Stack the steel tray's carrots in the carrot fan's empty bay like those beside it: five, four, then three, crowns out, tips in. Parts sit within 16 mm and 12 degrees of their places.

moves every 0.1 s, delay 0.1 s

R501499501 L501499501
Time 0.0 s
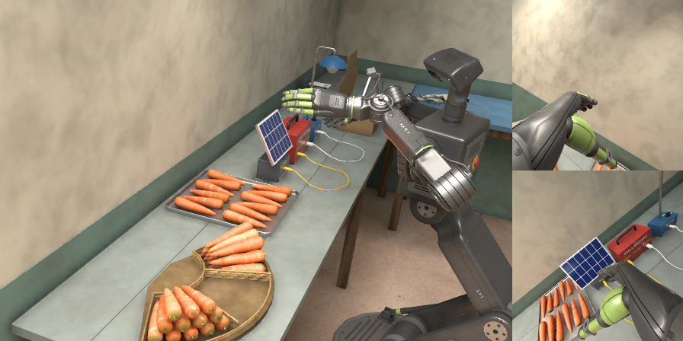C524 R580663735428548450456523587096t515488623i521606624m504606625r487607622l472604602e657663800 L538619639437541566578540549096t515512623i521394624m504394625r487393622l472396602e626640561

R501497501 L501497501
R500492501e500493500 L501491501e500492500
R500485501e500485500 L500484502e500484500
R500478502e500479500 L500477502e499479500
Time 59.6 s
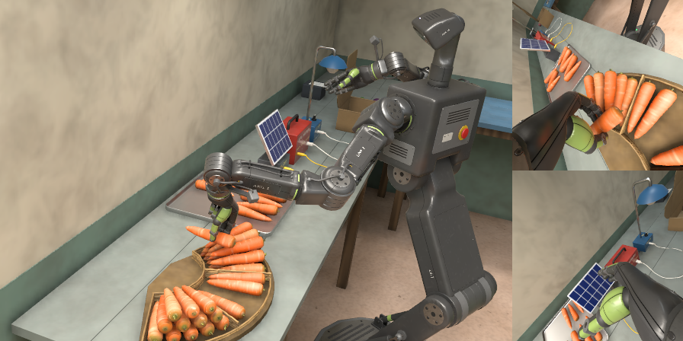C524 R574633743418548469478523595096t515488623i521606624m504606625r487607622l472604602e666633787 L489696575474596487456477413025t515474624i524433626m507434625r490458556l478458550e559653574

L524506450496501499500
L523509453496501500500
L520516460495501501500
L516522468495501502500
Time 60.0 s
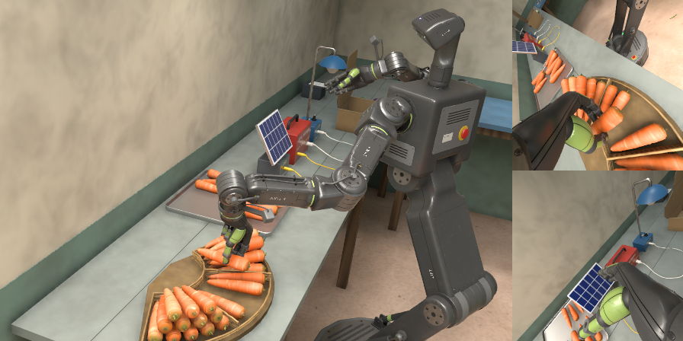C524 R574633743418548469478523595096t515488623i521606624m504606625r487607622l472604602e666633787 L499700554474595483454472416025t515474624i524433626m507434625r490458556l478458550e564650570

L511524480496501501500
L505521492497501501500
L502512498
hold
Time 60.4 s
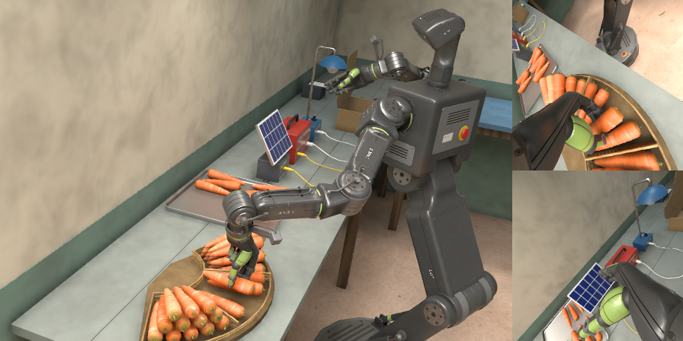C524 R574633743418548469478523595096t515488623i521606624m504606625r487607622l472604602e666633787 L502710547472593478454467418025t515474624i524433626m507434625r490458556l478458550e568653569

L501499501
hold
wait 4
L501498502
hold
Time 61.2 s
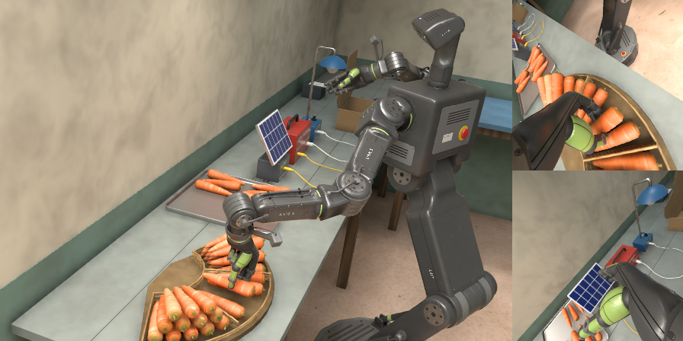C524 R574633743418548469478523595096t515488623i521606624m504606625r487607622l472604602e666633787 L502710547472593478454467418025t515474624i524433626m507434625r490458556l478458550e568653569

hold
hold
L501508502
L502517502500500501500
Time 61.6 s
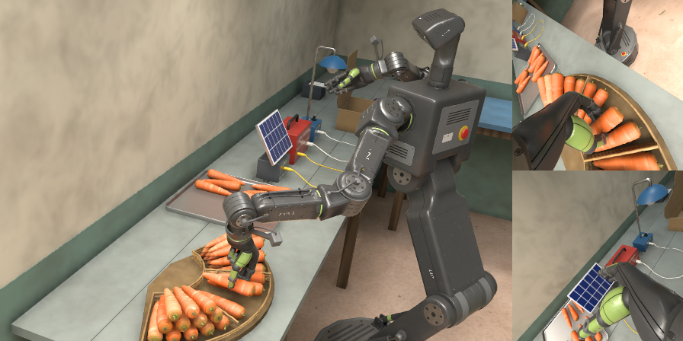C524 R574633743418548469478523595096t515488623i521606624m504606625r487607622l472604602e666633787 L502712547472593478454467418025t515474624i524433626m507434625r490458556l478458550e568654569

L502518500
L500514498
L498510496
L497506495t501490498i499507499m499504499r500499500
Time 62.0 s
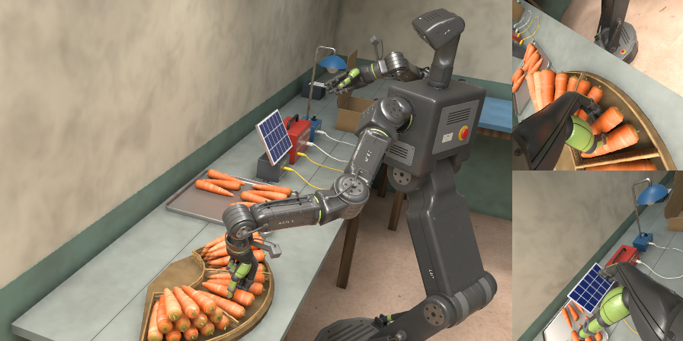C524 R574633743418548469478523595096t515488623i521606624m504606625r487607622l472604602e666633787 L502719546471593478454467418025t515474624i524433626m507434625r490458556l478458550e566656571

Lt500497499i500502499m500501499
L500499499t500501500i500499500m500499500r500501500
L501499500500500500500t500503500i500498500m500498500r500501500
hold
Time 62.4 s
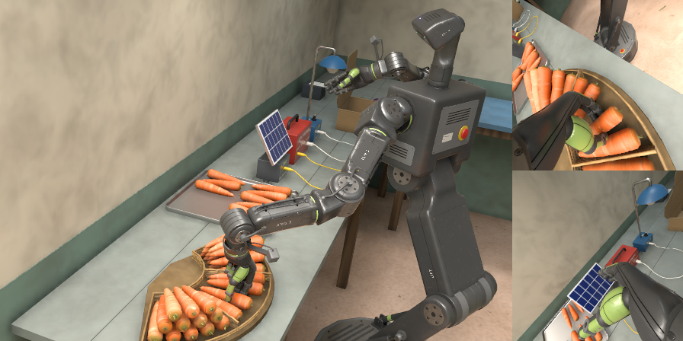C524 R574633743418548469478523595096t515488623i521606624m504606625r487607622l472604602e666633787 L501720546471593478454467418028t515474624i525430626m506432625r490458556l478458550e565656572

hold
L501498500
L502492501t501504501
L503485502
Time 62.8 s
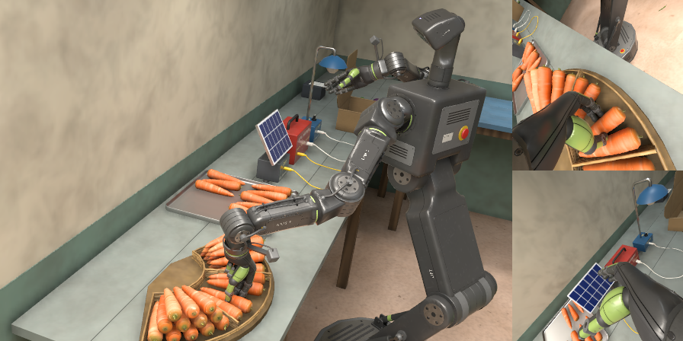C524 R574633743418548469478523595096t515488623i521606624m504606625r487607622l472604602e666633787 L501719546471593478454467418030t515476624i525430626m506432625r490458556l478458550e565655571

L502476503t500501500i500499499m500499499
L499469505501500499500t500501500i500498500m500497500r500500503l500500503
L493463514503499498500i499498500r500501504l500501503
L487462525504499497500r500501508l501502506
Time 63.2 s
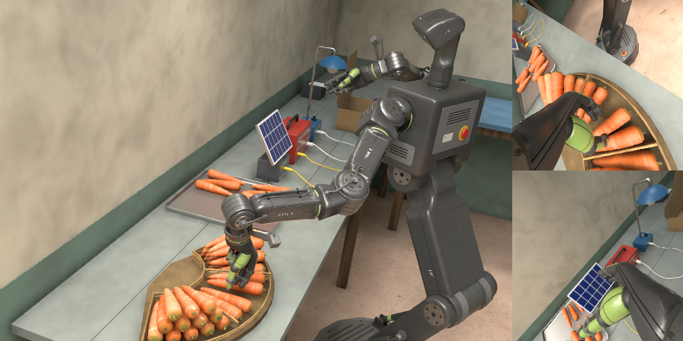C524 R575633743418548469478523595096t515488623i521606624m504606625r487607622l472604602e666633787 L500706548473594480454469417034t516478624i524428626m506429625r490459558l478459553e565652570

L482470536504499497500m500499500l500501503e483489504
L479479543504499498500l501502503
L478488546503498500500t499500500r500500502l501501503
L477493548503498501500r500500502
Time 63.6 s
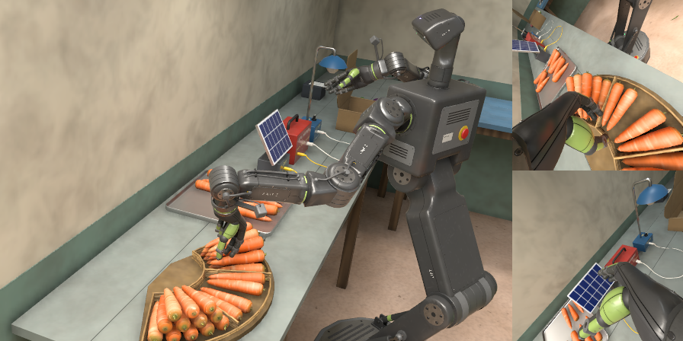C524 R574633743418548469478523595096t515488623i521606624m504606625r487607622l472604602e666633787 L493697563476596484454475415035t516478625i524428626m506428625r490459564l478461557e561649571

L478495548503499502500
L479495549503499504500l500500501
L484496550503499505500l500500501
L489497551503500504500e495504506
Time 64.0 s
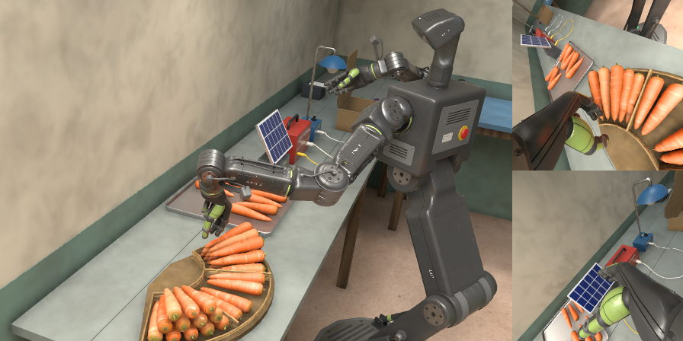C524 R574633743418548469478523595096t515488623i521606624m504606625r487607622l472604602e666633787 L481695586472595487457476413035t515478625i523428626m506428625r490459566l479461559e554652576

L496498552504500503500e498505504
L503499553504499502500e500508504
L510500552505499501500e503511503
L516500551506499500500e504510502
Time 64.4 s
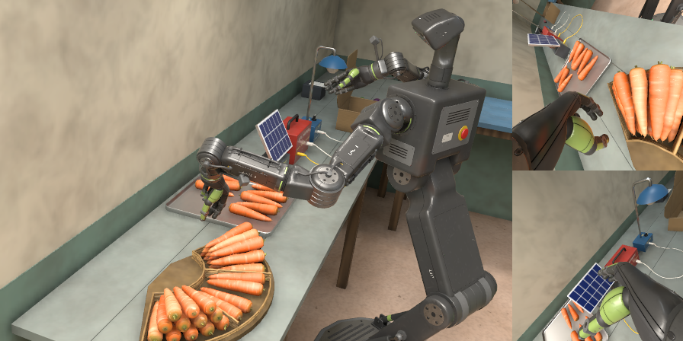C524 R574633743418548469478523595096t515488623i521606624m504606625r487607622l472604602e666633787 L481695609469595492459479411035t515478625i523428626m506428625r490459566l479461560e553655578

L520501550507499497500
L522502548507499495500
L523502548508500493500
L522502547509500491500
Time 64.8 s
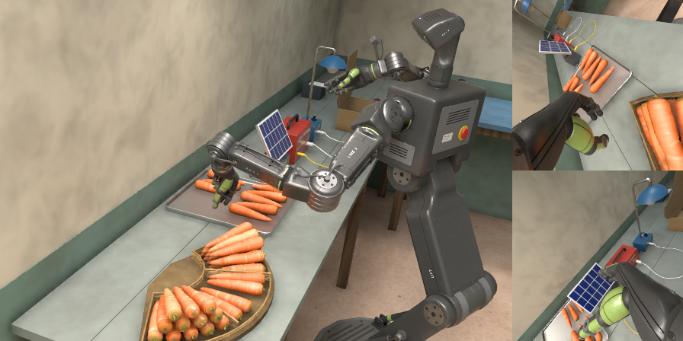C524 R574633743418548469478523595096t515488623i521606624m504606625r487607622l472604602e666633787 L488696628474597499459488410035t515478625i523428626m506428625r490459566l479461560e554657579

L522502547510499489500
L522502547511499488500
L522505546511500488500e492506511
L521510544510500487500
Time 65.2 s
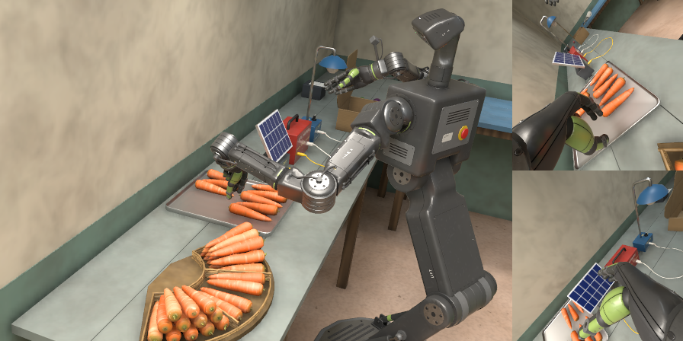C524 R574633743418548469478523595096t515488623i521606624m504606625r487607622l472604602e666633787 L497697650490599514459508409035t515478625i524428626m506428625r490459566l479461560e551661583

L517518537509500488500
L513525529508500490500
L509526518507499493500
L505522508505499495500
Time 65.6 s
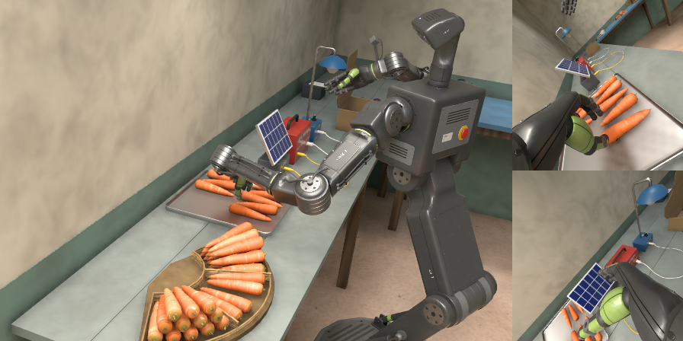C524 R574633743418548469478524595096t515488623i521606624m504606625r487607622l472604602e665633787 L503707666507596526462527411035t515478625i524428626m506428625r490459566l479461560e549668590

L502513502
hold
hold
hold
hold
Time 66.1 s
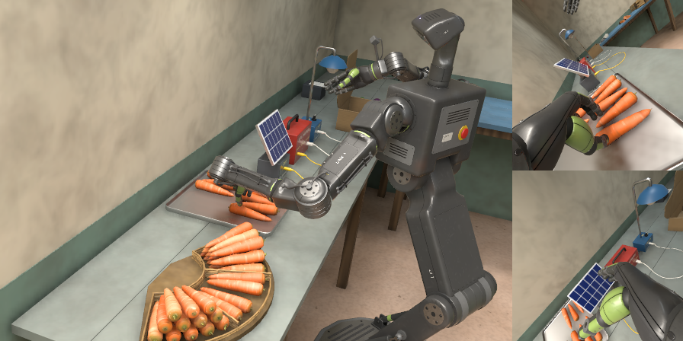C524 R574633743418548469478523595096t515488623i521606624m504606625r487607622l472604602e665633787 L504711666509595529463530412035t515478625i524428626m506428625r490459566l479461560e549670592

hold
L502499498
hold
hold
L501498500
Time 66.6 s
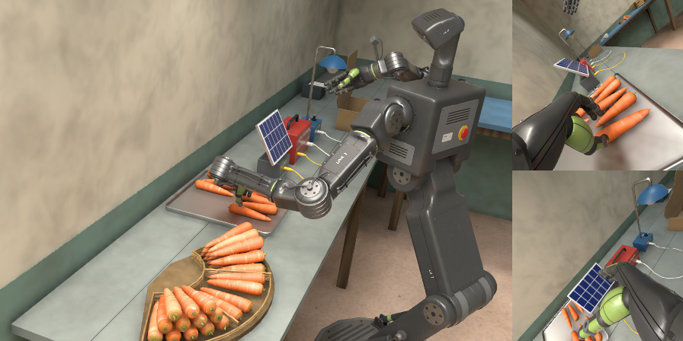C524 R574633743418548469478523595096t515488623i521606624m504606625r487607622l472604602e666633787 L504711666509595529463530412035t515478625i524428626m506428625r490459566l479461560e550670592

hold
L501500500
L502509501
L503518502
L503520503
L502517503501500500500
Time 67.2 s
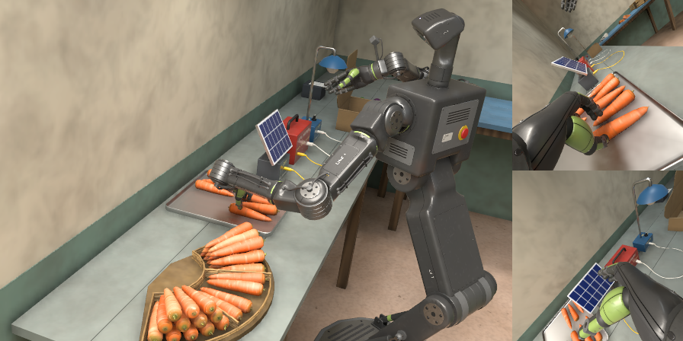C524 R574633743418548469478523595096t515488623i521606624m504606625r487607622l472604602e666633787 L504716667509595529463530412035t515478625i524428626m506428625r490459566l479461560e550672594

L502515502
L503512502500500500500
L502506501
hold
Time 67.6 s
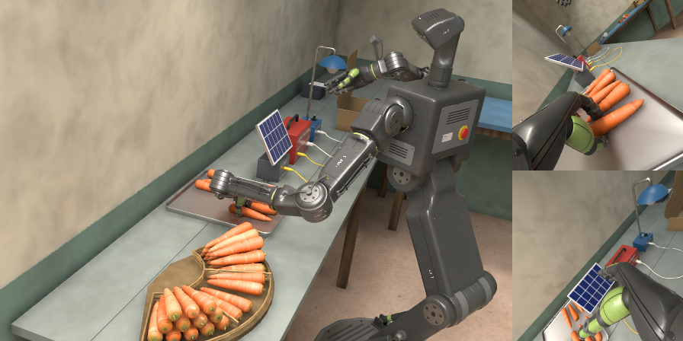C524 R574633743418548469478523595096t515488623i521606624m504606625r487607622l472604602e665633787 L505723668509595529463530412035t515478625i524428626m506428625r490459566l479461560e551675596

hold
Lt500494500i500507500m500505500
hold
Li500507499m500505500
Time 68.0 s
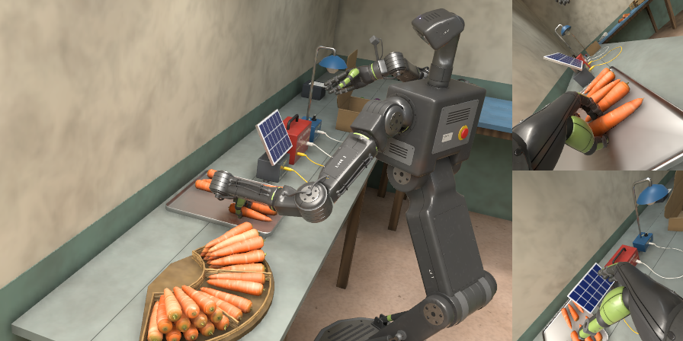C524 R574633743418548469478523595096t515488623i521606624m504606625r487607622l472604602e665633787 L505723668509595529463530412030t515476625i524431626m506430625r490459566l479461560e551675596

Lt500498499i500503499m500501499
Lt501492498i500504499m500503499r500500499l500500499
Lt501486496i499506498m500505498r500500497l500500498
L501497500t502483496i499508498m500507498l501500497
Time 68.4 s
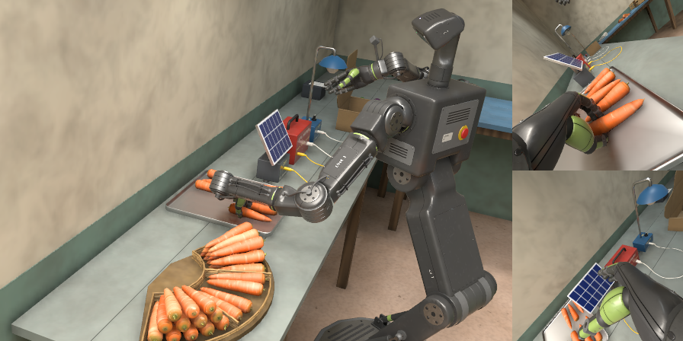C524 R574633743418548469478523595096t515488623i521606624m504606625r487607622l472604602e665633787 L505723668509595529463530412028t515475624i524434626m506431625r490459566l479461559e551675596

L501486500500498500500r499500497
L501474500499496499500t502485496r499500497l501499497
L501469499497491499500
L502469498496485499500r500500497l500500498
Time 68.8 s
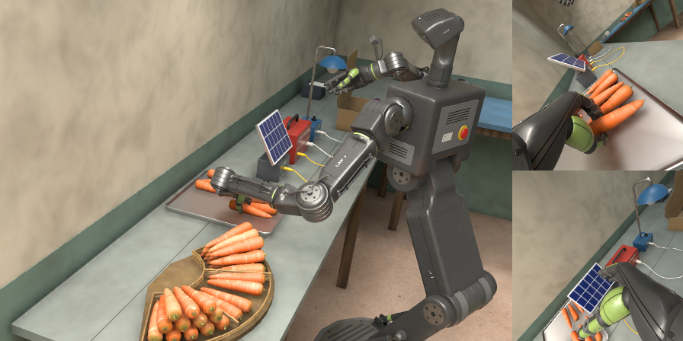C524 R574633743418548469478523595096t515488623i521606624m504606625r487607622l472604602e665633787 L504718668509595529466530411026t515474624i524434625m507431625r490459562l479461556e551673593

L502470496495482499500r500499497l500500498e509485477
L502469494495481500500e510484478
L502471491495481501500r500499497l500499498
L502474487496481502500
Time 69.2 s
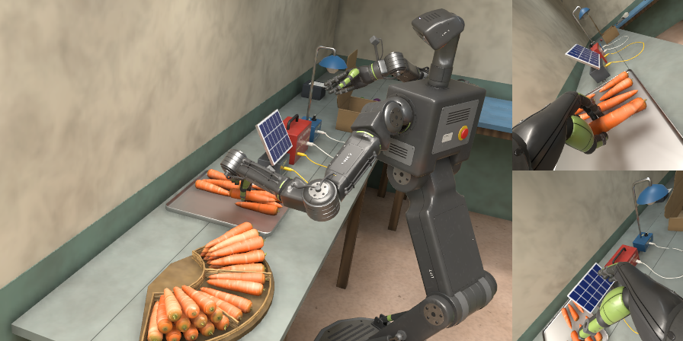C524 R574633743418548469478523595096t515488623i521606624m504606625r487607622l472604602e666633787 L505703665503597523493523403026t515474624i524434626m507431625r490459559l479460553e557666582

L502477482496481502500
L501479479496481503500r500499499l500499499
L501484477496482504500
L502488475497482504500
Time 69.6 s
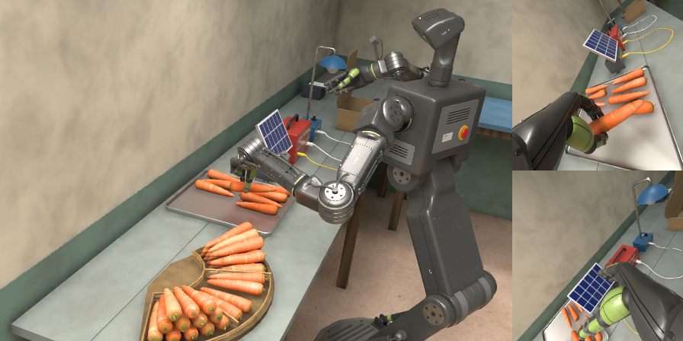C524 R574633743418548469478523595096t515488623i521606624m504606625r487607622l472604602e666633787 L505695657494598516520517403026t515474624i524434626m507431625r490458557l478459552e566665576

L502491474497481504500
L502493473497481504500
L502495473497482504500
L502496472498482505500
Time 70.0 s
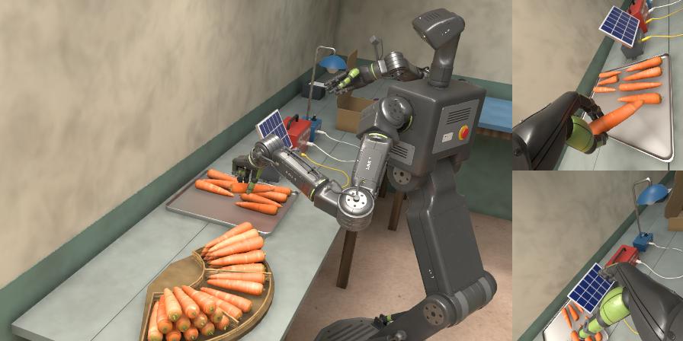C524 R574633743418548469478523595096t515488623i521606624m504606625r487607622l472604602e666633787 L505692647485598510542515410026t515474624i524434626m507431625r490458557l478459551e576666573

L502497472499481505500
L501497472499481505500
L501497472499481504500
L501497472500481504500
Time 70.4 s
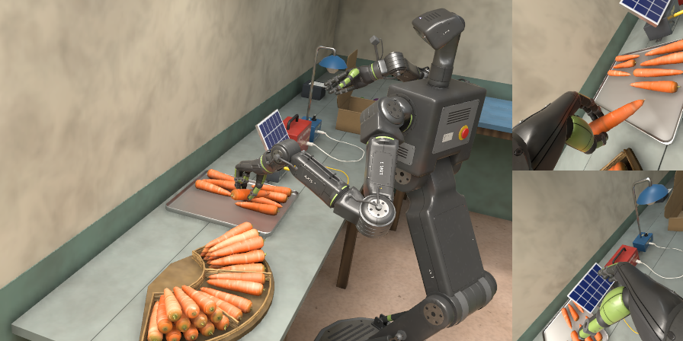C524 R574633743418548469478523595096t515488623i521606624m504606625r487607622l472604602e666633787 L505691633476597502566518427026t515474624i524434626m507431625r490458557l478459551e592671573

L501497471500481504500
L501498471501481503500
L501498471501481502500
L500498471502481502500
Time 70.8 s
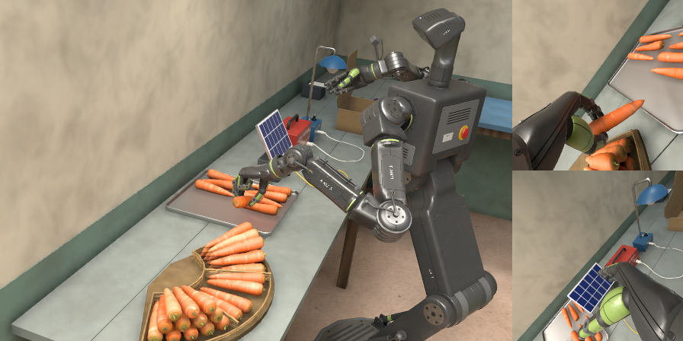C524 R574633743418548469478523595096t515488623i521606624m504606625r487607622l472604602e665633787 L505690621472596496582521446026t515474624i524434626m507431625r490458557l478459551e600674575

L500498471502481502500
L501499470503481501500
L500498470503481500500
L500499470503481499500
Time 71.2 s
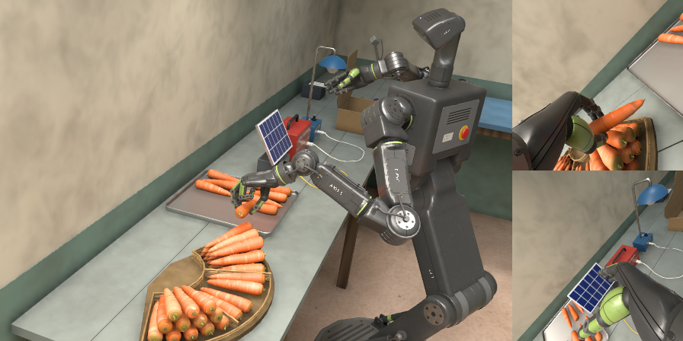C524 R574633743418548469478523595096t515488623i521606624m504606625r487607622l472604602e665633787 L505690608472596492593525472026t515474624i524434626m507431625r490458557l478459551e606679580

L500499471503481498500
L500500471504481497500
L499499471504482497500
L499499471503482497500
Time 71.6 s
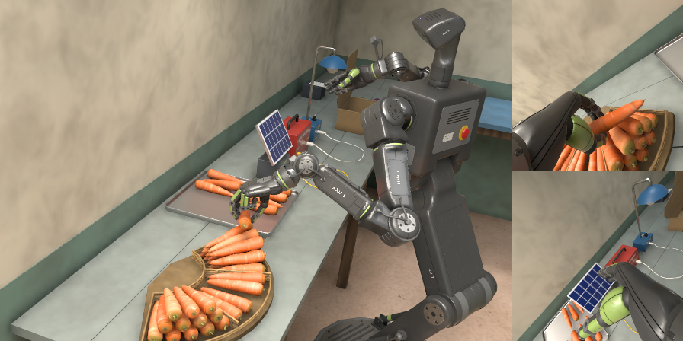C524 R574633743418548469478523595096t515488623i521606624m504606625r487607622l472604602e665633787 L506691595478597490597523501026t515474624i524434626m507431625r490458557l478459551e607681583

L499500472503481496500
L500500472503481495500
L499500472503482495500
L499500472503482495500
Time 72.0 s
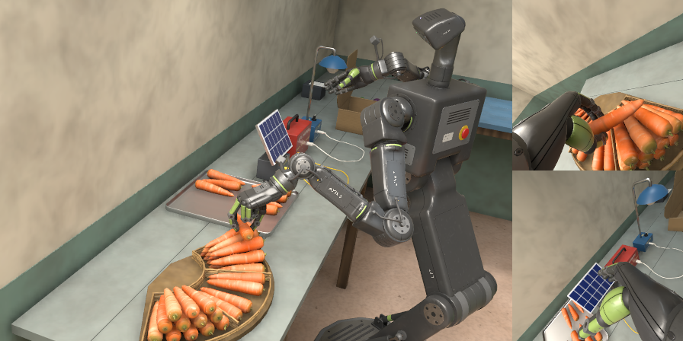C524 R574633743418548469478523595096t515488623i521606624m504606625r487607622l472604602e665633787 L505691581487599491594515532026t515474624i524434626m507431625r490458557l478459551e601682583

L500500472502482495500
L500500472502482495500
L499502473501482494500e483493494
L499504473501482494500e483493494
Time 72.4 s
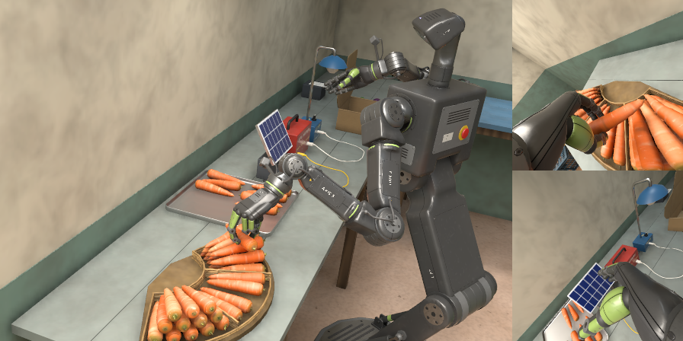C524 R574633743418548469478523595096t515488623i521606624m504606625r487607622l472604602e666633787 L506693569497600494582506556026t515474624i524434626m507431625r490458557l478459551e594681581

L499506473500481494500t503486497m499508497r500499499e484494495
L500509474500481495500
L500513477499482495500
L500517480499482495500
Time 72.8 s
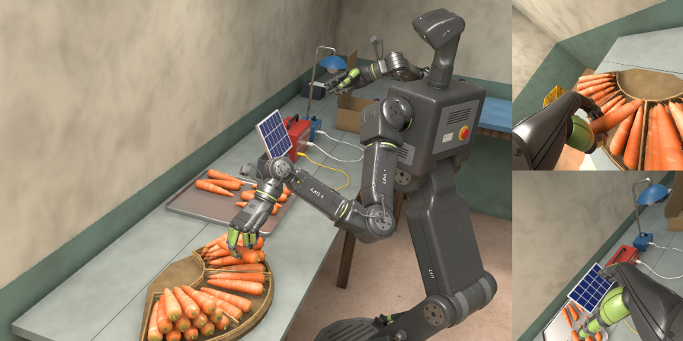C524 R574633743418548469478523595096t515488623i521606624m504606625r487607622l472604602e666633787 L506697557508600496564498577026t516474624i524434626m506432625r490457556l478459551e587679580

L500520485498483496500
L500520491497484498500
L500517496497487499500t500485496m500506498
L501512499498491499500
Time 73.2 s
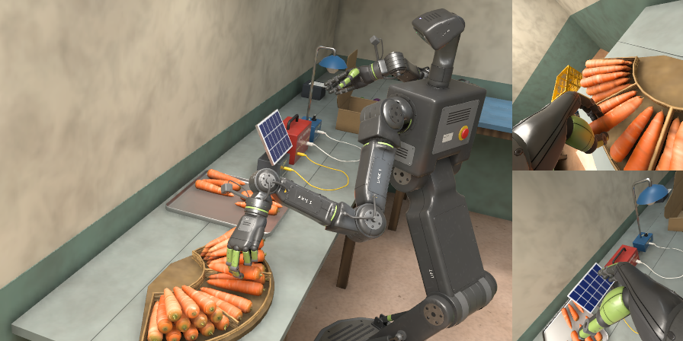C524 R574633743418548469478523595096t515488623i521606624m504606625r487607622l472604602e666633787 L506705552514599496545497589026t516474624i524434626m506432625r490457556l478459551e583680581

L501506500499495500500
hold
hold
hold
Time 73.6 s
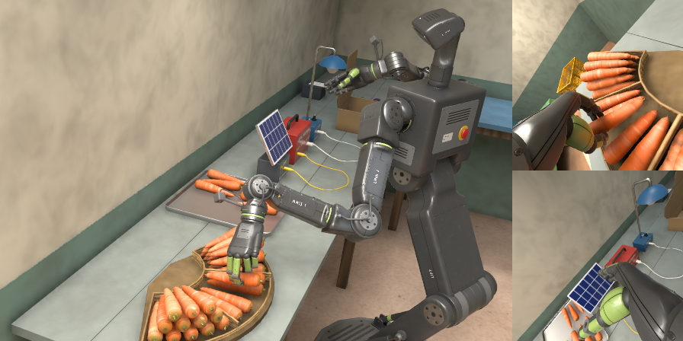C524 R574633743418548469478523595096t515488623i521606624m504606625r487607622l472604602e666633787 L506708551515599496537498593026t515474624i524434626m506432625r490457556l478459551e582681583

hold
hold
L501499501
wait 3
L502505501499500499500
L503512501
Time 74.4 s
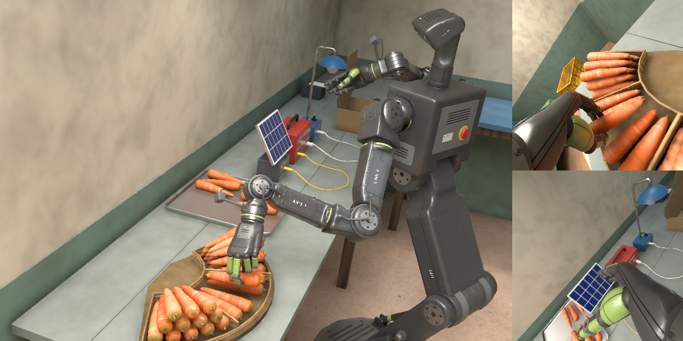C524 R574633743418548469478523595096t515488623i521606624m504606625r487607622l472604602e666633787 L506709551515599496537498593026t515474624i524434626m506432625r490457556l478459551e582681583

L504513501
L503511500
L501508500
L501507500t501489498i499506499m500505499
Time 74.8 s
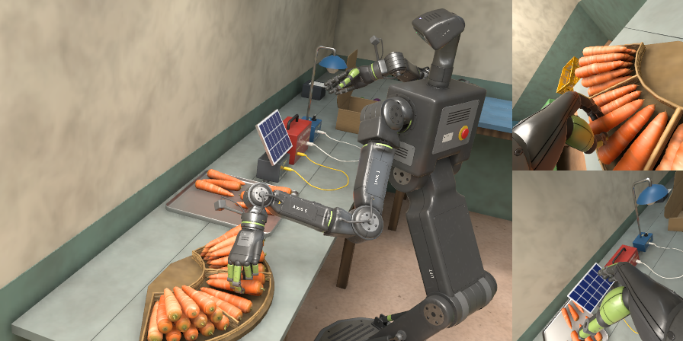C524 R574633743418548469478523595096t515488623i521606624m504606625r487607622l472604602e666633787 L507715551516599495537499593026t515474624i524434626m506432625r490457556l478459551e583683585

Lt500496500i500502500m500502500
Lt500501500i500499500m500499500
Lt500503500i500497500m500497500
hold
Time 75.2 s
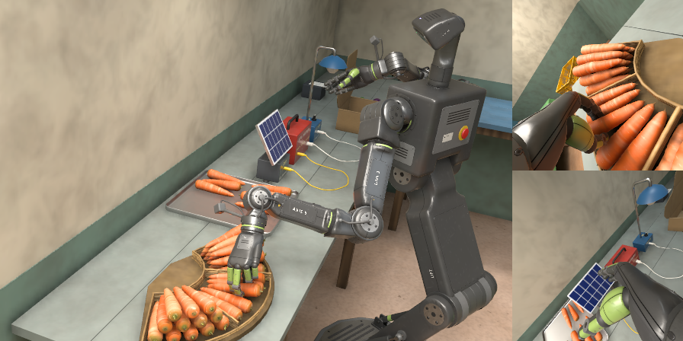C524 R574633743418548469478523595096t515488623i521606624m504606625r487607622l472604602e666633787 L506716551516599495537499593030t515476625i524432626m507430625r490457556l478459551e584683585

hold
L501498501m500502500
L501493501
L500485501e498494494
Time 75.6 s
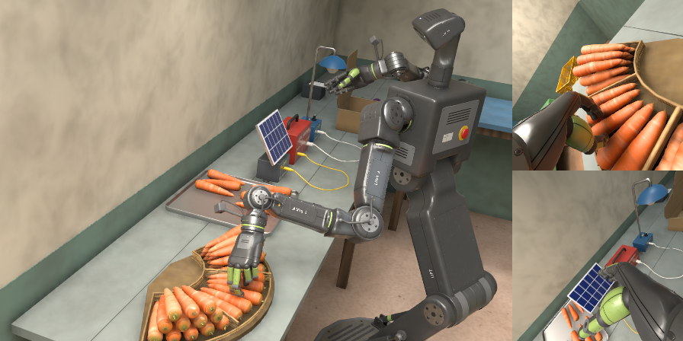C524 R574633743418548469478523595096t515488623i521606624m504606625r487607622l472604602e666633787 L507715552516599495537499593032t515477625i524431626m507430625r490457556l478459551e583683585

L500477501500501500500i500498500r500502502l500501502
L500472502501504501500m500499500r500503504l500501503
L501471506502510502500m500498500r500502507l501503504
L502472510502515503500r500500505l501501505
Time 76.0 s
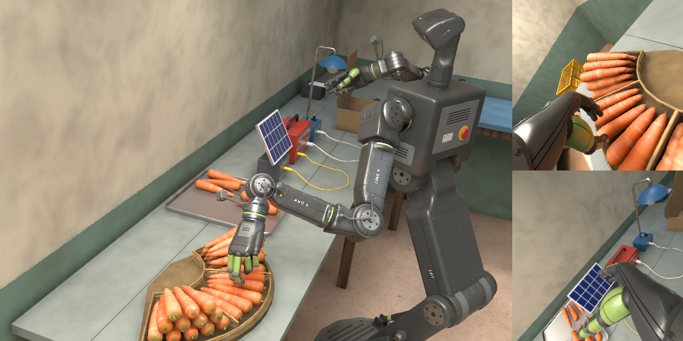C524 R574633743418548469478523595096t515488623i521606624m504606625r487607622l472604602e666633787 L506705553514599495543498590033t515478625i524429626m507430625r490460560l478460554e583680582

L502475515502517504500r500500503
L501478519502517504500r500500502l500499503
L501482523501518505500r500500502l500500502
L501486525500518506500r500500502
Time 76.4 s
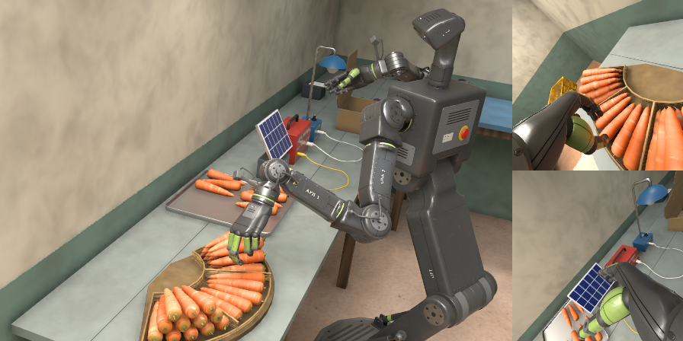C524 R574633743418548469478523595096t515488623i521606624m504606625r487607622l472604602e666633787 L506696560506600495565500576034t515478625i524429626m507429625r490459564l478461558e589680581

L501490527500518506500r500500502
L502492528500518506500
L502495529499517506500l500500501e517503501
L501496529498517506500e517502501
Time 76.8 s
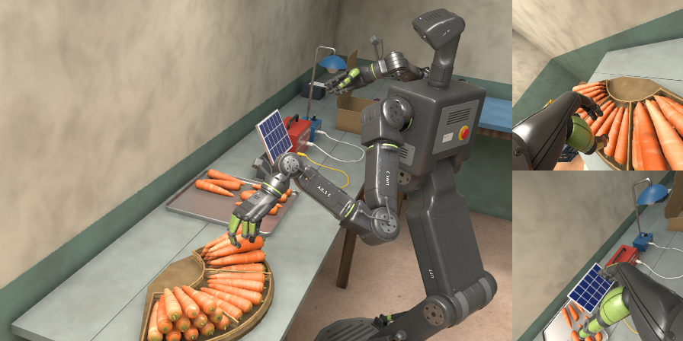C524 R574633743418548469478523595096t515488623i521606624m504606625r487607622l472604602e665633787 L506692572495600493582508556034t515478625i524429626m507429625r490459566l478461559e595682582

L501497529498518505500
L501497529498518505500
L501498529497518505500
L502498529497518505500
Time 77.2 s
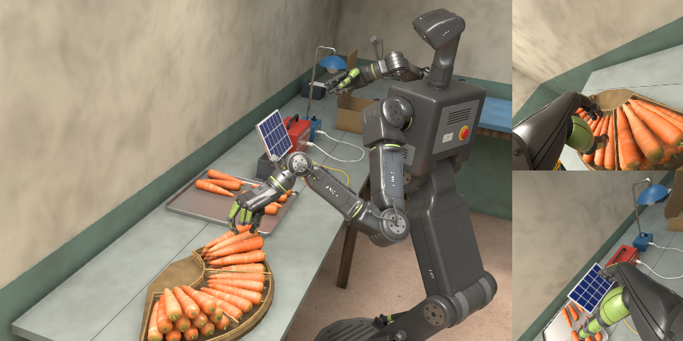C524 R574633743418548469478523595096t515488623i521606624m504606625r487607622l472604602e665633787 L505691584485598491593517532034t515478625i524429626m507429625r490459566l478461560e601683583

L502497529497518505500
L502497529497517504500
L502498530496518503500
L503499531496518502500
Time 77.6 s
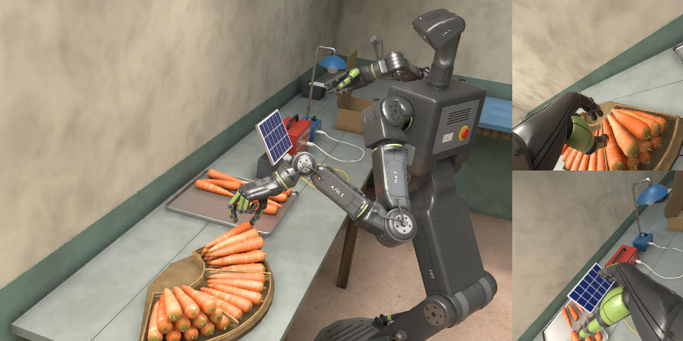C524 R574633743418548469478523595096t515488623i521606624m504606625r487607622l472604602e665633787 L505691597477597490597524505034t515478625i524429626m507429625r490459566l478461560e605682583

L504498530497518502500
L504498530497518502500
L504499530497519501500
L505499531497519500500
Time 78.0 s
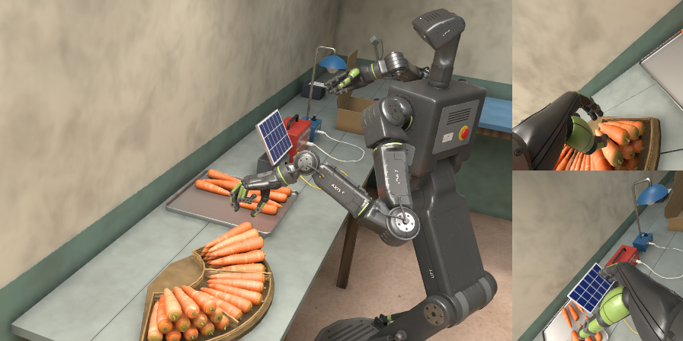C524 R574633743418548469478523595096t515488623i521606624m504606625r487607622l472604602e665633787 L505690608472596491595526481034t515478625i524429626m507429625r490459566l478461560e606680581

L506499531497519499500
L506500530498518498500
L506500529499518498500
L507500529499519498500
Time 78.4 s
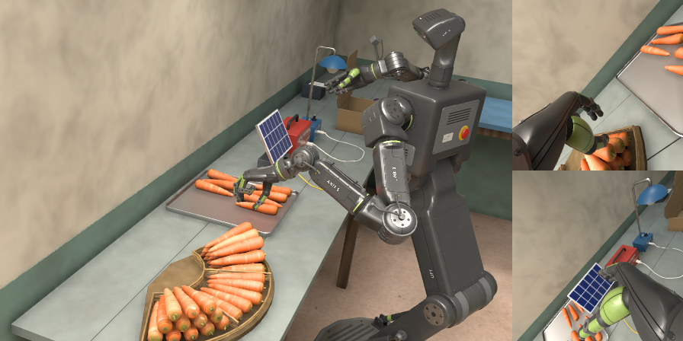C524 R574633743418548469478523595096t515488623i521606624m504606625r487607622l472604602e665633787 L507691623472596496585522452034t515478625i524429626m507429625r490459566l478461560e602675576

L508500529499519497500
L509500529500518497500
L508500528500518497500
L508500528501518497500
